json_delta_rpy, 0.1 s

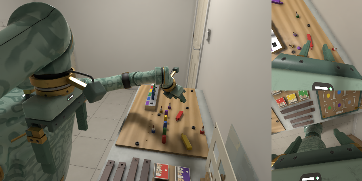R 378 -164 341, 0 0 -100, 0 -100 0, 110. L 617 420 162, 44 50 -75, 75 -66 1, 42. Base. Camera 572 -403 590, -20 88 -43, 98 22 -1

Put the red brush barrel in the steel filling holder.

{"left": {"position": {"x": 0.4, "y": 5.4, "z": -10.6}, "rotation": {"roll": -2.1, "pitch": 1.4, "yaw": 3.3}}}
